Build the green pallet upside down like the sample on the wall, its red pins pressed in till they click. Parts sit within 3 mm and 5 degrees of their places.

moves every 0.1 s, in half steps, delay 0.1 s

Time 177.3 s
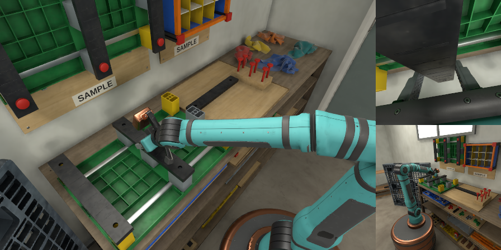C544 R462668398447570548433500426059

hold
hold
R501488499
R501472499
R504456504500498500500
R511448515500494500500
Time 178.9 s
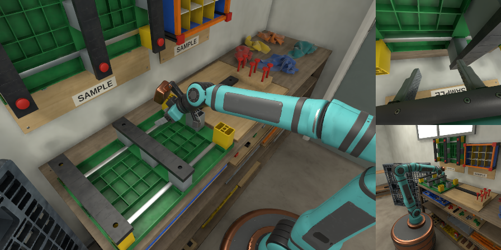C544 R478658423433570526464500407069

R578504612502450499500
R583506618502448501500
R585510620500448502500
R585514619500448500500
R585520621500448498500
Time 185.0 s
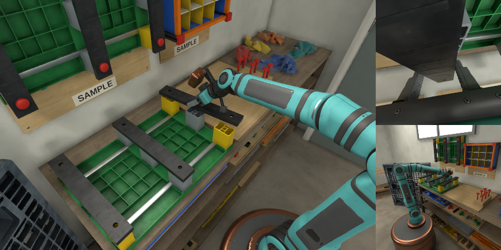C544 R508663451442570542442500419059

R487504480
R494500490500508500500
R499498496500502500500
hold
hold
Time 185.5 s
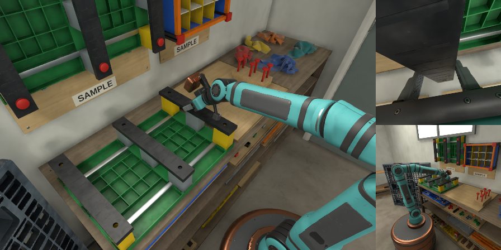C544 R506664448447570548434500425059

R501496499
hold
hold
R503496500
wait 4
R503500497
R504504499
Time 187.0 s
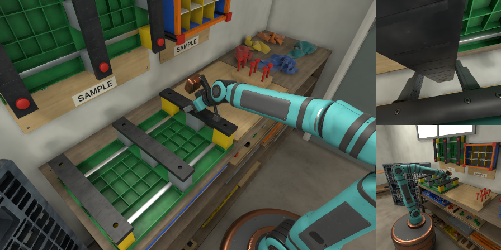C544 R506666448446570548434500425059

R500510497
R501506499
R501502499
hold
hold
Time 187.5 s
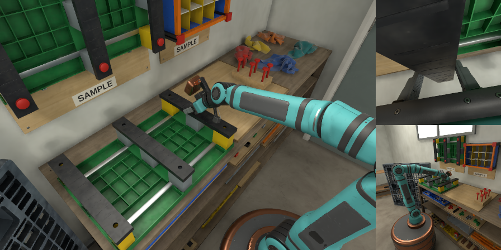C544 R506668448446570548434500425059

R501500499500500500510
hold
hold
hold
R501492499
R501476499
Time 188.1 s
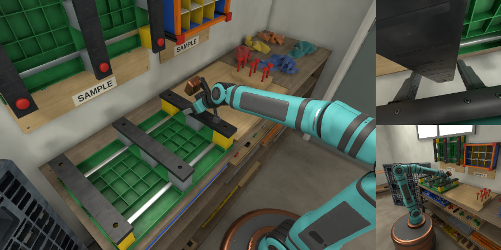C544 R506669448446570548434500425069

R503460500
R514448506501500501500
R530446519501500501473
R557452543503500503500
R585464566504500504500
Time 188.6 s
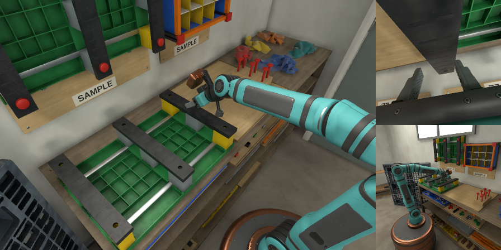C544 R509660450446569548434500425050

R607476584504500504500
R622482592504500504500
R627488596504500504500
R630490599
R630494599504502505500
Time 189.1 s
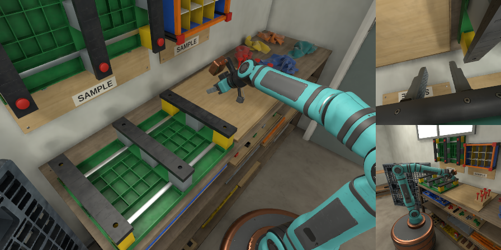C544 R533656469443566549434500425042

R629496599
R630496599505502503500
R628496600
R628496600504500502500
R630496599503500503500
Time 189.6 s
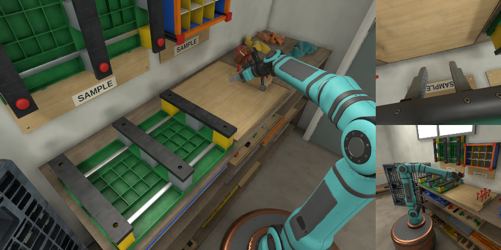C544 R561655491442563551434500425042

R630496599504500505500
R628498598
R627498596505502503500
R624500596505502503500
R615502588
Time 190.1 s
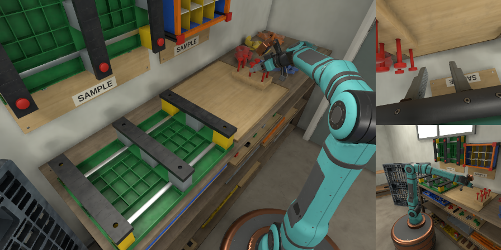C544 R589655513440560553434500425042

R600504577503500503500
R576504556
R551504537
R527500519
R511498506
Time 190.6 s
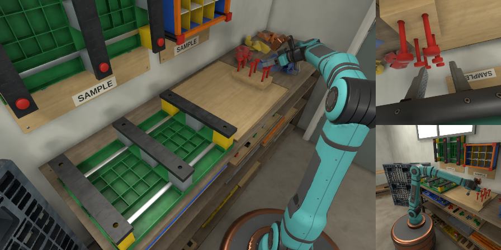C544 R607656527439558553434499425042

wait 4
R499498496
hold
hold
hold
R497510497
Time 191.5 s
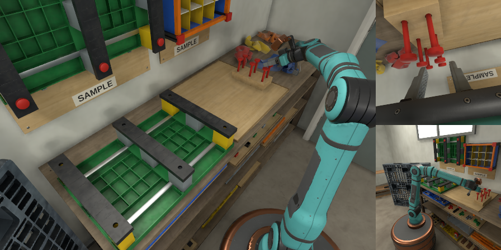C544 R608656527439558553434500425042

R496522496
R496532496
R499532496
R500520497
R500508497
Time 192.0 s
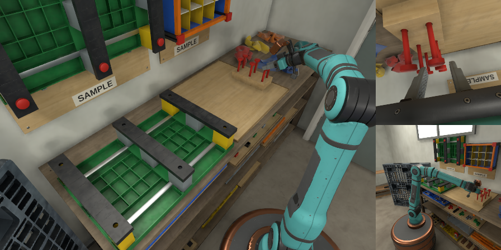C544 R607662527439558553434500425042

hold
hold
R500496497501502499479
hold
hold
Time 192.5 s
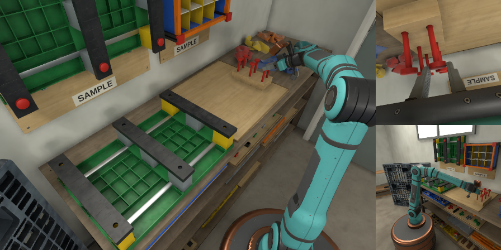C544 R607663527439558554434500425031

hold
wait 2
R500480497
R499460496
R499436496
R499424496
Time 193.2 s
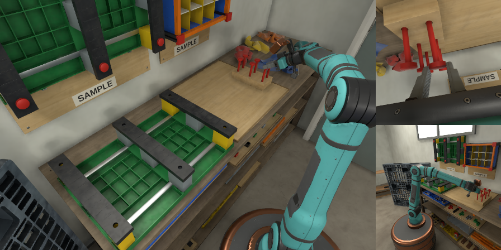C544 R607659527440558554433500426030

R489428491
R475436482
R448450460
R421460439
R397468421
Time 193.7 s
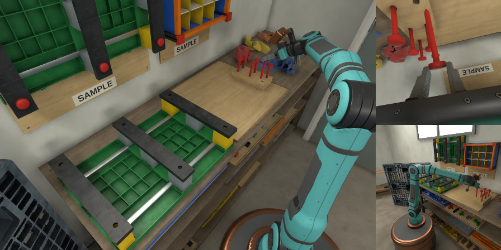C544 R602646523440558554433500426030

R382470410
R375474403
R373474402
R373474402
R372474403
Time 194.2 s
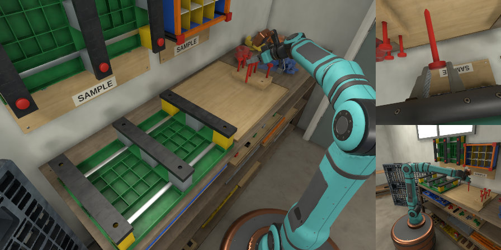C544 R576641504440558555433501426030

R372474403
R372472403
R373472402
R373472402
R372474403
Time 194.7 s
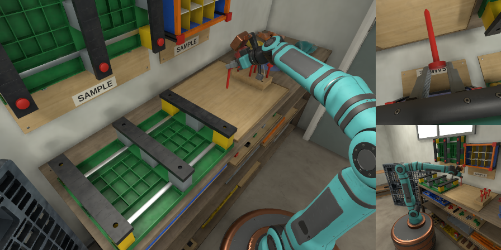C544 R548636484440559555433501426030

R370474402
R370478402
R372478403
R372480403
R372482403
